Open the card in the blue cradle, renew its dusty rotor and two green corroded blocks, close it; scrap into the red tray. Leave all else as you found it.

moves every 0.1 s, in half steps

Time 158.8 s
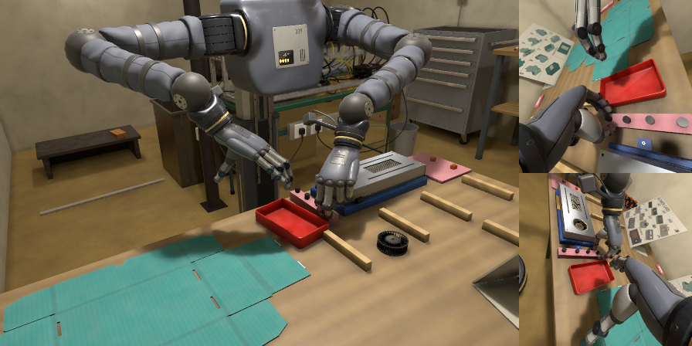C526 R495594422500600500599500483096t515473614i521620615m504621616r488622612l472618592e405529466 L536612425500600500550500587021t515472624i524435625m506435625r490460562l478461555e601543503

Rt500510505i500494503m500496502 Ll501501503
Rt500499499i500501499m500501500
L500496500r500500501l500500501
Ri500504498 L500486500r500500501l500500501e506508506
L501460503e510502504
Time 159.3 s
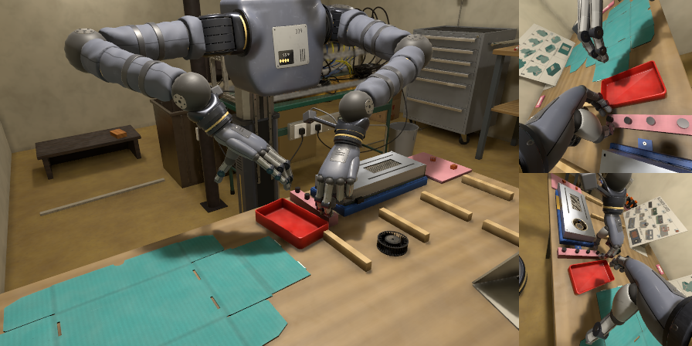C526 R495594422500600500599500483096t515473614i521621614m504621616r488622612l472618592e405529466 L536610425500600500549500587021t515471624i524435625m507436625r490460566l479462558e601544503

L506438506l500499501
L523424519500504500500
R507500504500502500500 L546428536500508500500l500499501
R533500519500512500500 L572458558502514501500
R560502536500520500500 L587486572502516501500e590488567
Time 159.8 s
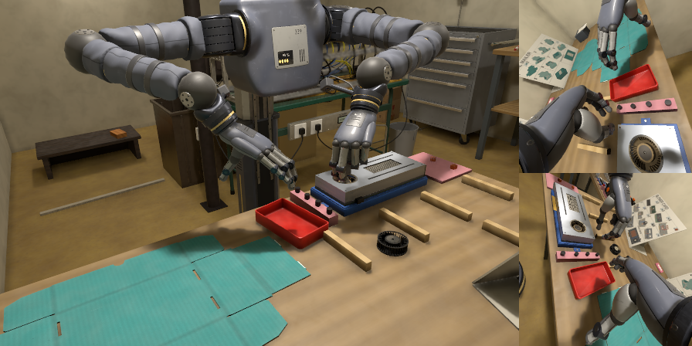C526 R499594425500600500597500477096t515473614i521621614m504621616r488622612l472618592e406529465 L547595435500600500556500583021t515471624i524435625m507436625r490460566l478461559e615537510

R582502547499526497500 L592498575500516500500e586492573
R591502551498530496500 L587498572500516500500e577498577
R593504554498534496500e556512445 L585500571502516501500e567498578
R598504555498536496500e573526437 L585500571502516501500
R604504556497538493500 L589500573503516499500
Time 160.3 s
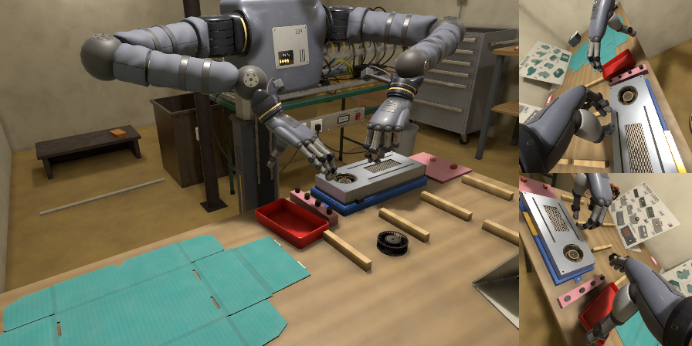C526 R524595440503600498587497450096t515473614i521621614m504621616r488622612l472618592e420531452 L571594455500600499567501574021t515471624i524435625m507436625r490460566l478461560e635536532

R610500558497538493500 L594502576503518499500
R612502562496540495500 L597500578502518501500
R614504563496540495500 L599500579502518501500
R611504561496538495500e683538465 L594500579502518501500e528496598
R605504559495536497500e683532488 L591498577501516498500
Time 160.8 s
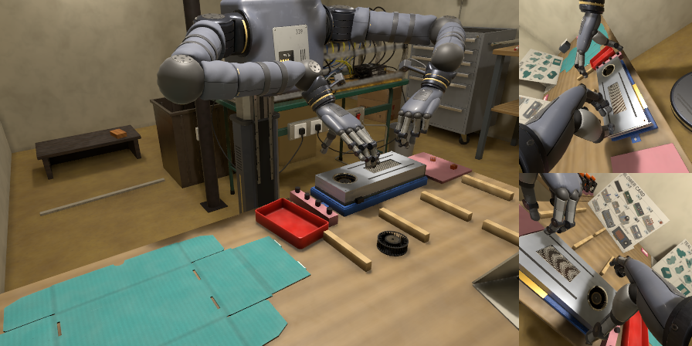C526 R554596456506600493563491423096t515473614i521621614m504621616r488622612l472618592e461541436 L596594476500600500578501562021t515471624i524435625m507436625r490460566l478461560e646537559

R590514552495530497500e657538510 L584498570501516498500
R572534543497524498500e621544522 L575500562502514501500
R545550526498516499500e576540522 L564500552502512501500
R520556510e533532516 L555498544501510498500
R502552501500502500500e506526509 L546498536501508498500
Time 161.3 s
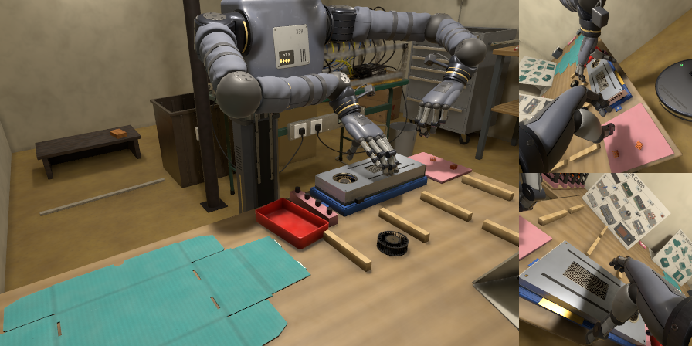C526 R568607464506599490550489414096t515473614i521621614m504621616r488622612l472618592e489551440 L615593491500600500585500553021t515471624i524435625m507436625r490460566l478461560e648536578

R496542500 L536498530502506501500
R497528501 L523500519502504501500
R500512500
hold
hold
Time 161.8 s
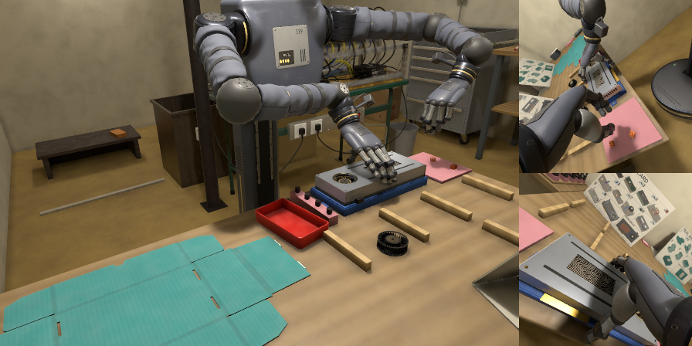C526 R568612464506599490550489414096t515473614i521621614m504621616r488622612l472618592e489555441 L619593495499600500586501551021t515471624i524435625m507436625r490460566l478461560e648536582

hold
hold
Rt500503503i500495504m500495504r500494504l500496504
Rt500505503
Ri500495504m500495504r500494504l500496504
Ri500499500m500494504r500495503l500495504
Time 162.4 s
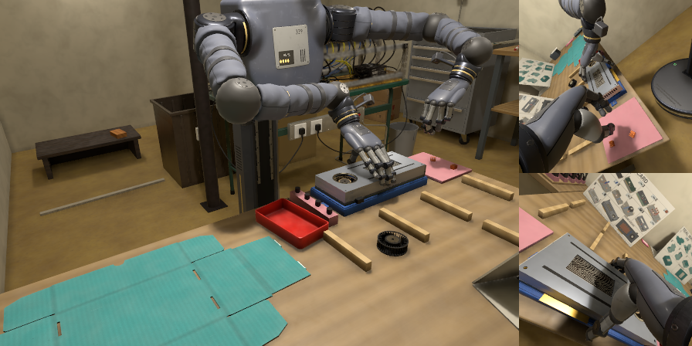C526 R568612464506599490550489414096t515477617i521618617m504616620r488616616l472614595e489555441 L619593495499600500586500551021t515471624i524435625m507436625r490460566l478461560e648536581

Ri500500499m500494503r500495503l500495504
Rt500501501m500494503r500499500l500496503
Rt500503502m500499500l500496503
Rt500503502l500493505
Rt501504502
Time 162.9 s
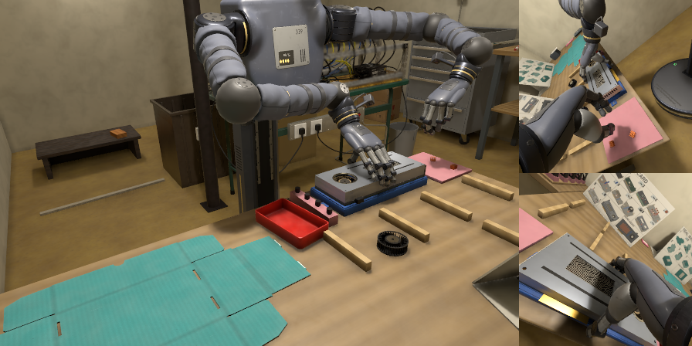C526 R568612464506599490550489414096t515480619i521618616m504614622r488615617l472606601e489555441 L619593495499600500586500551021t515471624i524435625m507436625r490460566l478461560e648536581

Rr500501500
Rt500504503m500499500
hold
Rt500505502r500499500
Rt500511503i500497502m500496501r500497501l500505497
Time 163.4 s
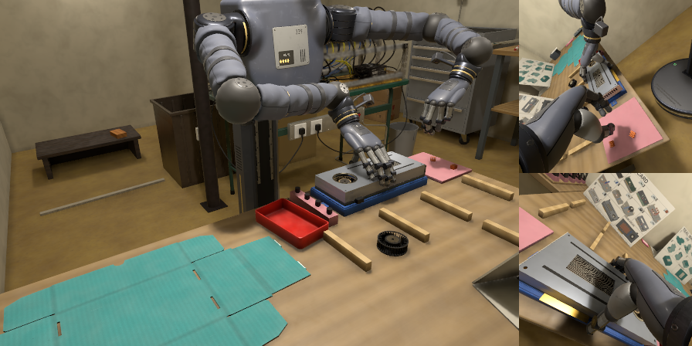C526 R568612464506599490550489414096t515484621i521618616m504615621r488617616l472603603e489555441 L619593495499600500586500551021t515471624i524435625m507436625r490460566l478461560e648536581

Rt501527505i500489504m500490502r500495502
Rt501541503i499480506m500485502r500494502
Rt501542502i499479506m500483503r500493503
Rr500492503
Ri500480506m500483503
Rr501492503
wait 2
R500500500
R500498500
R501494498
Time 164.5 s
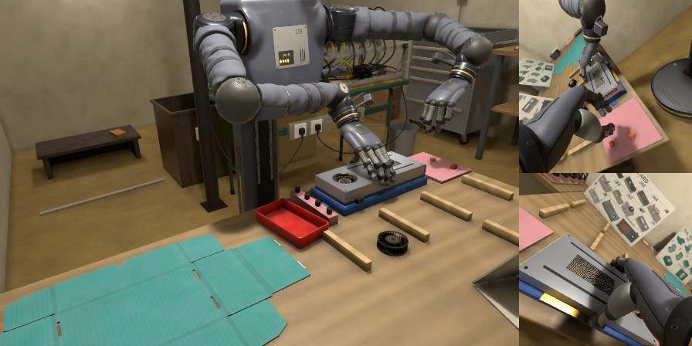C526 R568611464506599491550489414096t515493623i521616617m504614622r488615617l471608600e489554441 L619593495499600500586500551021t515471624i524435625m507436625r490460566l478461560e648536581

R500490500
R500486500t499538501r500491503
R500486500
R500486500
R500486500
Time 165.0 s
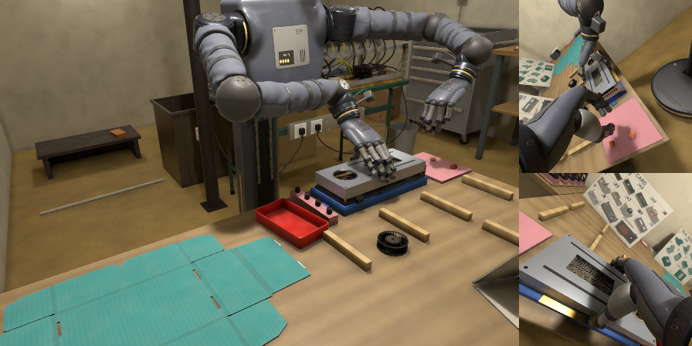C526 R568609464506599490550489414096t515492623i521615617m504614622r487615617l471608600e489553441 L619593495499600500586500551021t515471624i524435625m507436625r490460566l478461560e648536581

R500486500 L499500502
R500484500
R500484500
R499484502
R499482502
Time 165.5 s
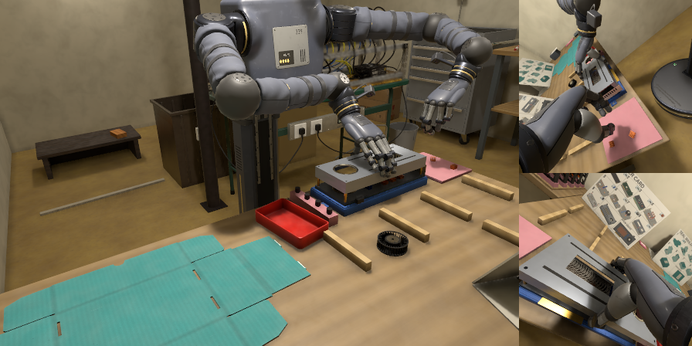C526 R568605464506599490550489414096t515492623i521615617m504614622r487614617l471608600e489552440 L619593495499600500586500551021t515471624i524435625m507436625r490460566l478461560e648536582

R500480500t498537501m501483502
R500480500e502484497
R498482499
R499486502
R500488500
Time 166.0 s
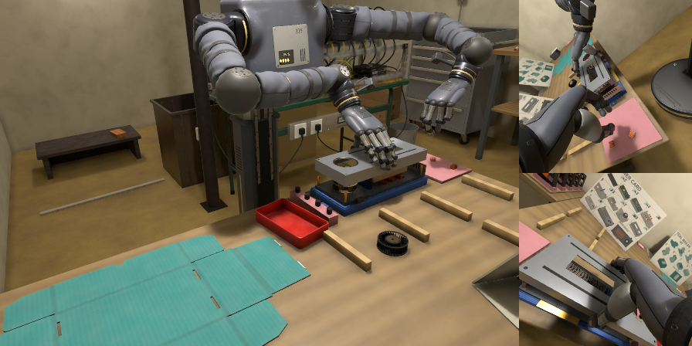C526 R568601464506599490550489414096t515492623i521615618m504613622r487614617l471608600e489549440 L619593495499600500586500551021t515471624i524435625m507436625r490460566l478461560e648536582

R500492500
hold
hold
R521500492 Le500510500
R547500485
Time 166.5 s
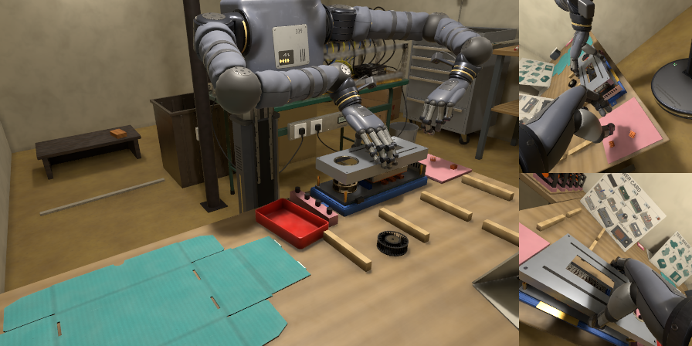C526 R570600463506599490550489414096t515492623i521615618m504613622r487614617l471608600e490549440 L619593495500600500586500551021t515471624i524435625m507436625r490460566l478461560e648536582

R571500478
R588500473
R598500469
R604500467e568492527
R605500465e570492532
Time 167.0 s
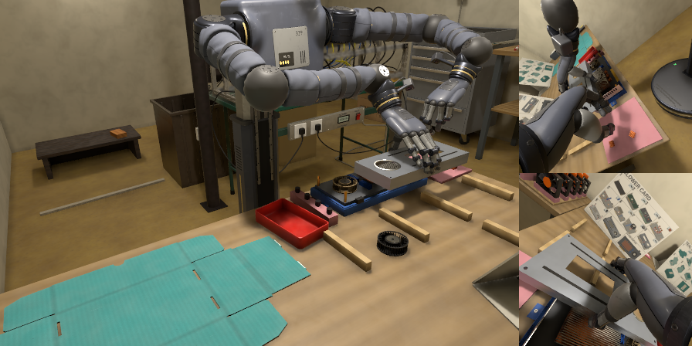C526 R593601456505599491550490414096t515492623i521615618m504613622r487614617l471608600e506549445 L619593495500600500586500551021t515471624i524435625m507436625r490460566l478461560e648537582

R604500467499498497500e569492537
R595500470t497537502m501482503r501492503e565494539
R584502473e561496541
R569512477
R551526483
